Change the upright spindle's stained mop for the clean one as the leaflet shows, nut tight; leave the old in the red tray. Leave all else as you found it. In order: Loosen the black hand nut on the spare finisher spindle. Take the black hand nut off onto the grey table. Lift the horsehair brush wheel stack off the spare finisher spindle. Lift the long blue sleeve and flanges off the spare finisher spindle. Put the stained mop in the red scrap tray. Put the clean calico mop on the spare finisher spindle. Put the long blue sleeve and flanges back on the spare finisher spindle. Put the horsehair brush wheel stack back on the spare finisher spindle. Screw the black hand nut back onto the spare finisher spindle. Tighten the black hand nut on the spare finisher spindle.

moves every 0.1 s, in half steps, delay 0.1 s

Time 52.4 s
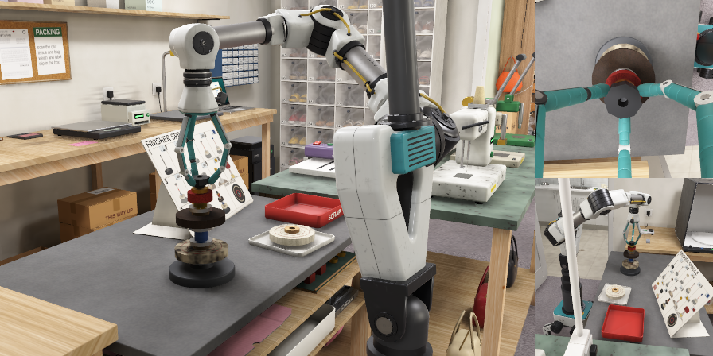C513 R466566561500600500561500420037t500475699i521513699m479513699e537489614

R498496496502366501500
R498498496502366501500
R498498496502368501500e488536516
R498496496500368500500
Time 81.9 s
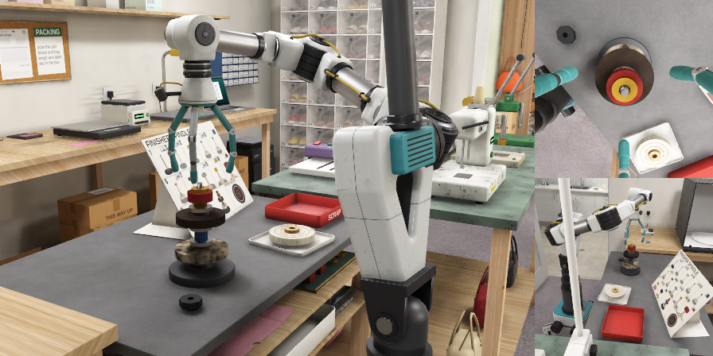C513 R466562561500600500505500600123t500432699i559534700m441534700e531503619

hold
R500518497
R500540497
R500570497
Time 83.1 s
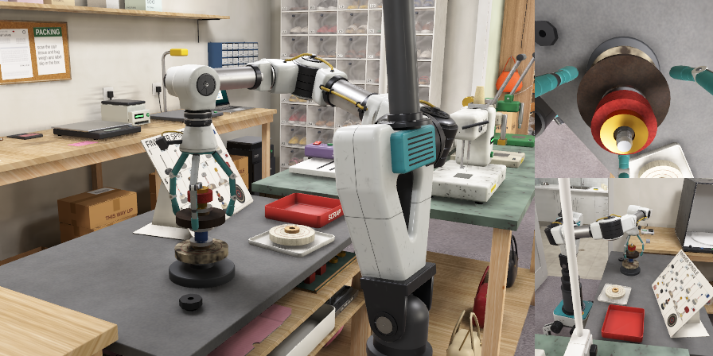C513 R465588562500600500505500600123t500432699i559534700m441534700e529515623

hold
Rt500504501i498499500m502499500
Rt500509501i493496500m506496500
Rt500512500i490494500m510494500
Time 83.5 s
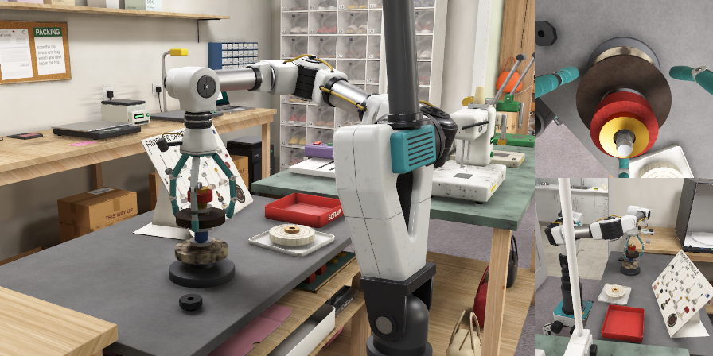C513 R465588561500600500505500600117t500436700i557533700m443533700e529515623

Rt500510500i490494500m510494500
Rt500501500i497498500m503498500
Rt500509500i487492500m513493500
Rt500519498i476486498m524486498
Rt500523498i471484497m529484497
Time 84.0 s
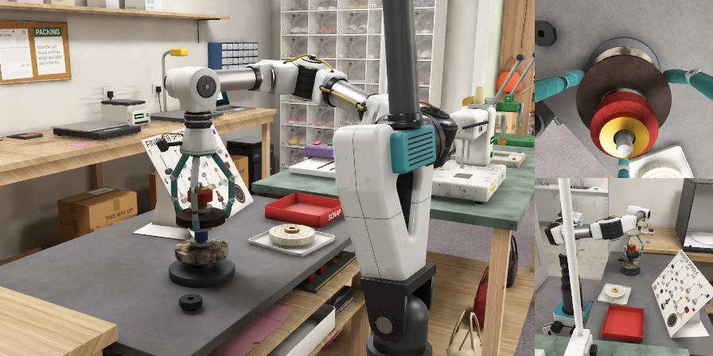C513 R465588561500600500506500600103t500442700i551529700m449529700e529515623

Rm528484497
Ri472483497m528483497
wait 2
R501474498
R501444498498500499500
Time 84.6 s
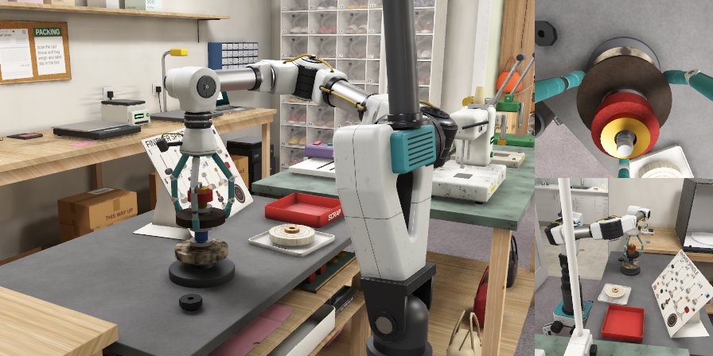C513 R465588561500600501505499600102t500443699i550529700m450529700e529515623

R500402497
R501376498
R500366497
R496376495
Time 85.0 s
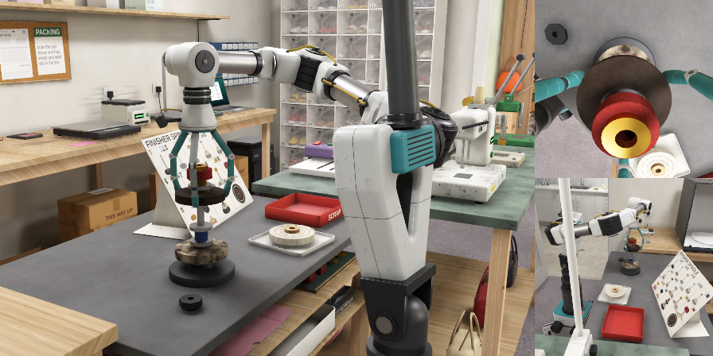C513 R465570562500600500506500600102t500443699i550529700m450529700e531507621

R483408483e491454468
R463444465
R434480441
R409508421
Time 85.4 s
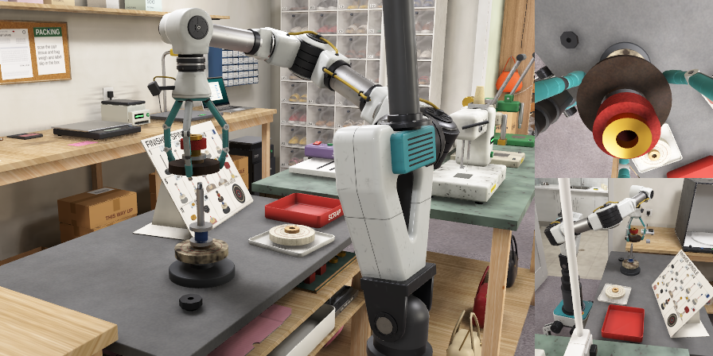C513 R460558557500600499506501600102t500443699i550529700m450529700e526501614

R397532411
R395554410
R407580421
R423604433
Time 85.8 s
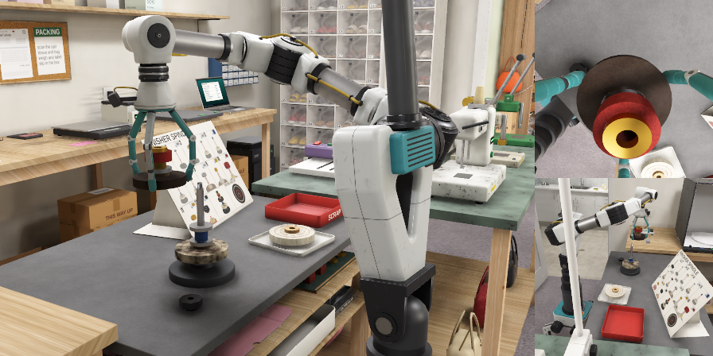C513 R442567543501600500506500600102t500443699i550529700m450529700e510505598

R441624449
R456636462
R470644473e469572485
R480648480
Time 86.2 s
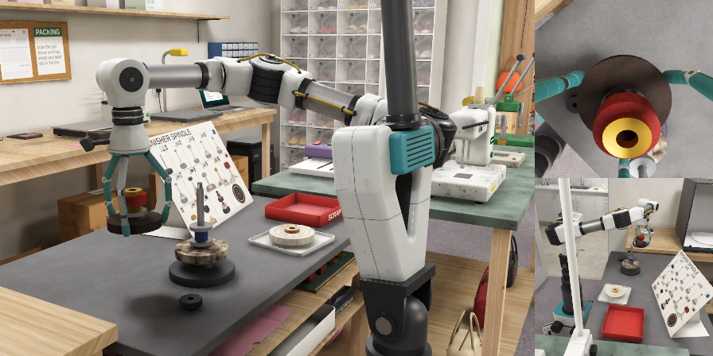C513 R433589535501600500506500600102t500443699i550529700m450529700e502517592

R490642487
R494632491m527482497
R498604496
R501574496
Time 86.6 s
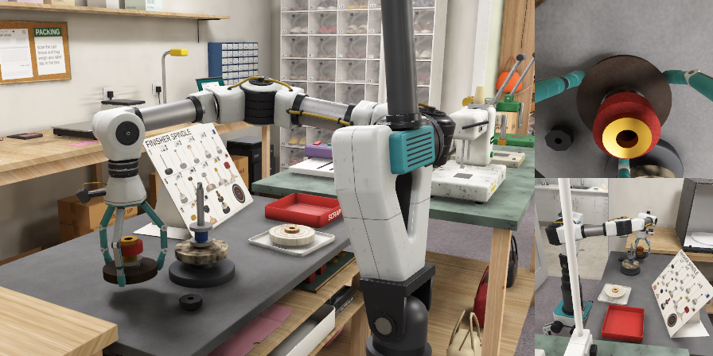C513 R431613534501600500506500600102t500443699i550529700m449529700e499529591

R502540497
R502516497
hold
hold
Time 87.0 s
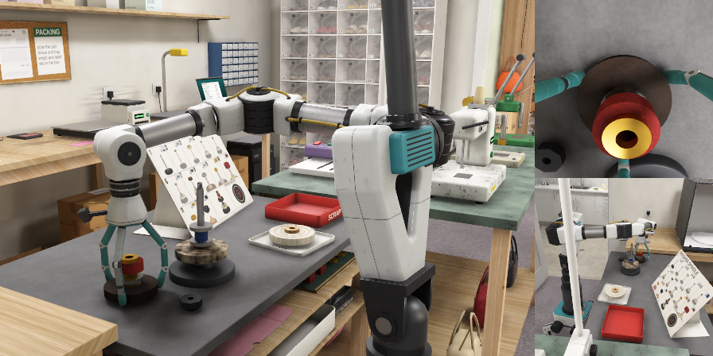C513 R431618534500600500505500600102t500443699i550529700m449529700e499532591

R501502498t500511499i486492499m514491499
Rt500501500i500500501m500500501
Rt500499500i501501500m499501500
R501500498t500499500i501501500m499501500
Rt500498500i501501500m499501500
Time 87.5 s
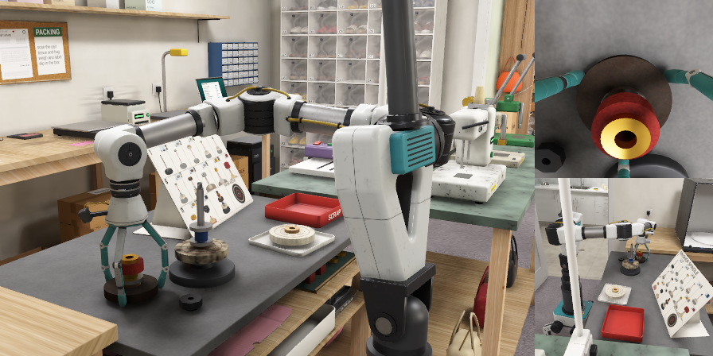C513 R431619534500600500506500600107t500441699i552530700m447530700e498532591

Rt500498500i502501500m498501500
Rt500491500i507504500m493504500
hold
hold
hold
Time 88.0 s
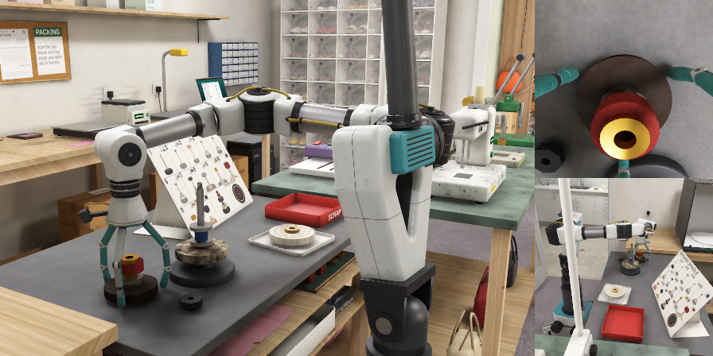C513 R432619534500600500506500600124t500431699i559534700m441534700e499532591

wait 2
R501472498t500507501i497497500m504498500
R501444498t500513501i492495500m509495500
R501404498t500513500i491494499m509495499
R501378498t500511500i490495500m509494500
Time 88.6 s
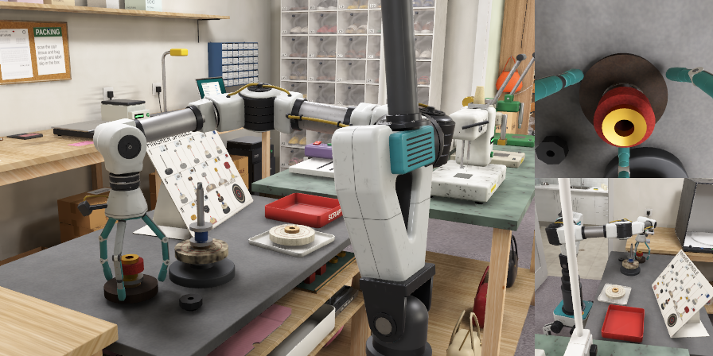C513 R431611534500600500506500600104t500443700i552530700m448530700e499528591

R503358500t500511500i490494500m510494500
R506350502t500512500i489494500m511494500
R516348509t500511500i490494500m510494500
R529350519t500505500i496498500m504498500
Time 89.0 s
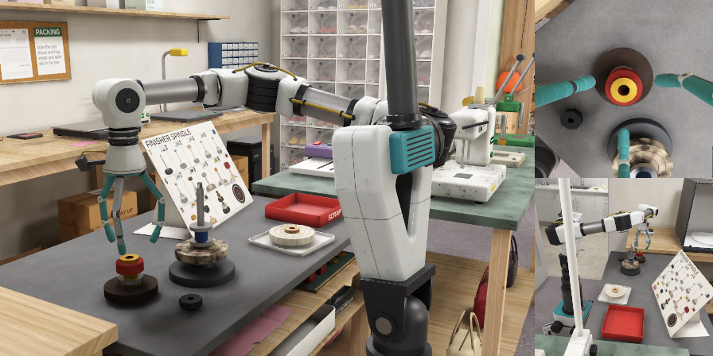C513 R432586535500600500506500600076t500458700i539522700m461523699e502516591

R550364537t500503500i496498500m504498500e543428529
R571380552t500503499i496498499m504498499
R591410569t500511498i487492498m513493498
R604438582t500501500i499499500m501499500
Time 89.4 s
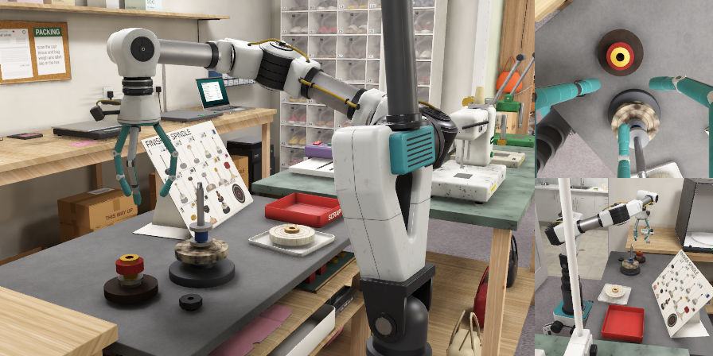C513 R443565543500600500505500600061t500464699i532519699m467519699e512504599

R612466588t500496501i502501501m498501501
R607482584
R589498568t500498500
R566506549e558506553
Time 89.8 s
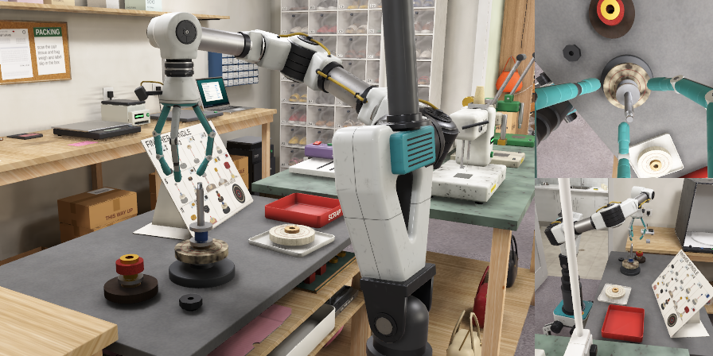C513 R461561558499600500505501600066t500461700i534519700m466520700e527503616

R537508525
hold
R504500498
hold
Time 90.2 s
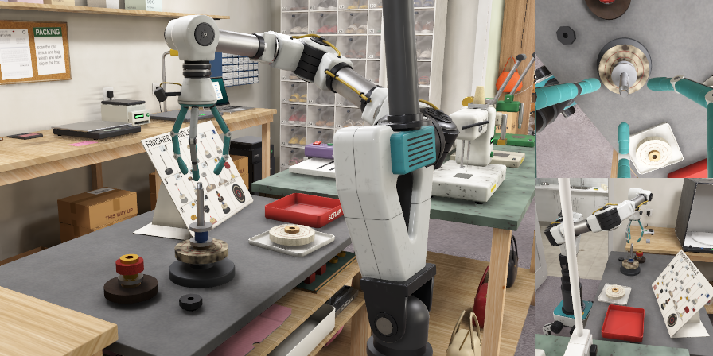C513 R465562561500600500505500600066t500461699i534519700m466520700e531503619

hold
R501526498
R501560498
R501602498500502500500
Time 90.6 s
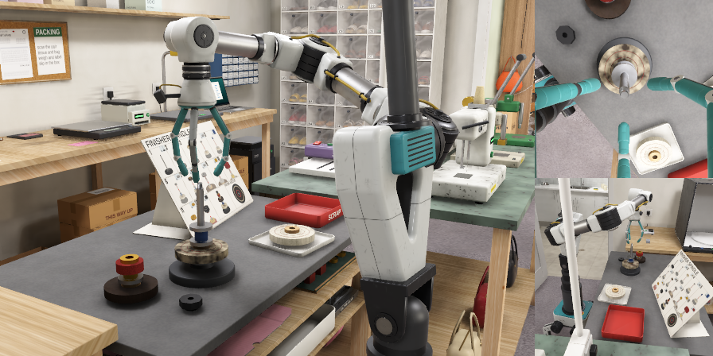C513 R465566561500600500506500600066t500461699i534519700m466520700e531505620

R500630500
R501644498e490568520
R502644497
R502620497
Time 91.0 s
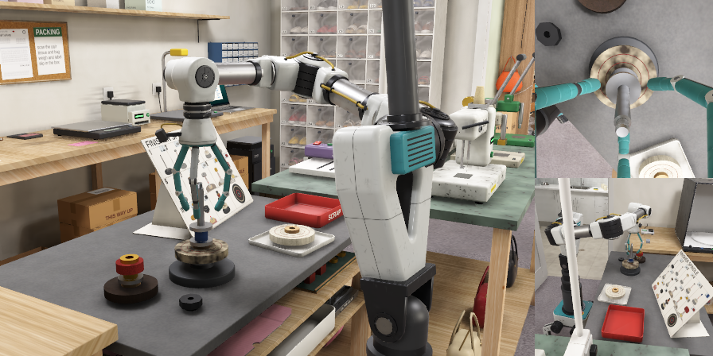C513 R465589562501600500506500600066t500461699i534519700m466520700e529516623

R501590496
R500550497
R501522496
hold
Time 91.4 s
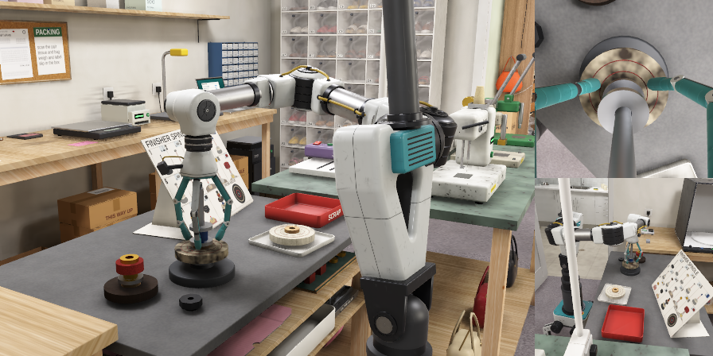C513 R466601562500600500506500600066t500461699i534519700m466520700e528522624

hold
hold
Rt500503500i497499500m503499500
Rt500508500i493496500m507496500
Rt500512500i489494500m510494500
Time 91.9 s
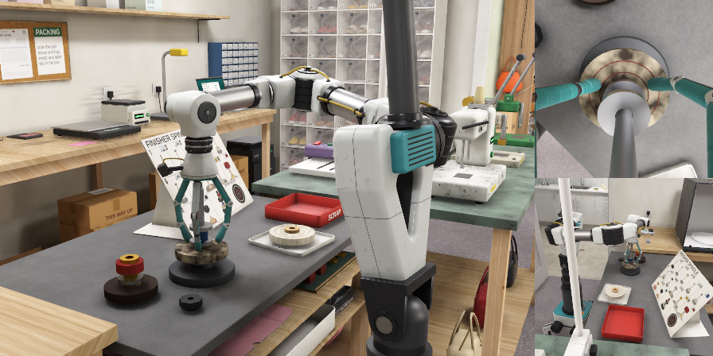C513 R466602561500600500506500600059t500464699i531518700m468519700e528522624

Rt500503499i496498499m504498499
Rt500508498i489494497m511493497
Rt500515496i481488494m519489494
Rt500520495i476485492m524486493
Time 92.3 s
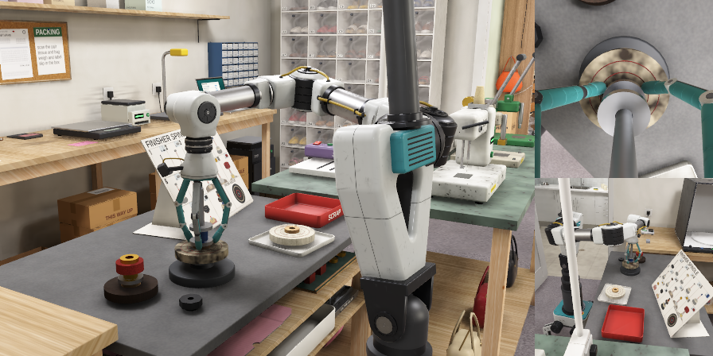C513 R466602561500600500506500600046t500470699i526515699m474515699e528522624

Rm523487493
Rt500518495
Rm522487493
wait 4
R500496500
hold
hold
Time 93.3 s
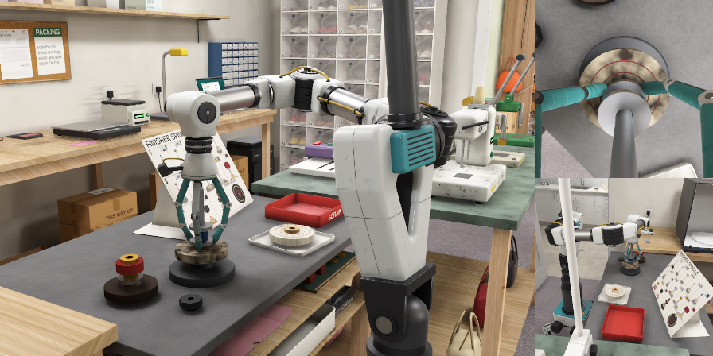C513 R466602562500600500506500600045t500471698i526514699m475515699e528522624

hold
R500470497
R500442497502500501500
R500402497
R502376497
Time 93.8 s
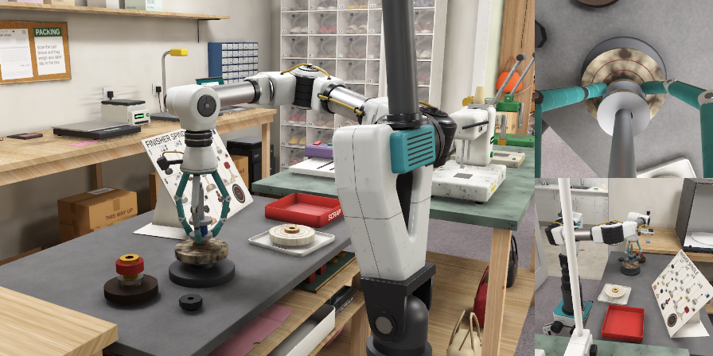C513 R465594562500600500506500600045t500471698i526514699m475515699e529519624

R501356498
R502352497e515432483
R501364496e514432481
R500388490
